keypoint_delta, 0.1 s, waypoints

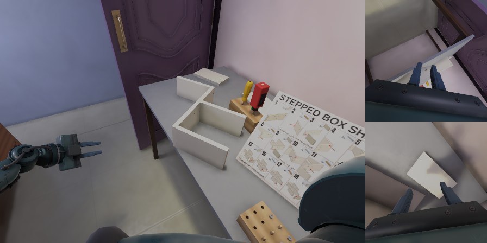R 669 418 320, 1 100 -2, 99 -1 -11, 70. L -321 503 409, 56 54 62, -22 -63 75, 23. Base. Head -22 42. Camera 577, 0 67 74, 100 0 0

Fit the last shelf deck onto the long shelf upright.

R500572498 L500500500500501500500501500 B501501501 E501498
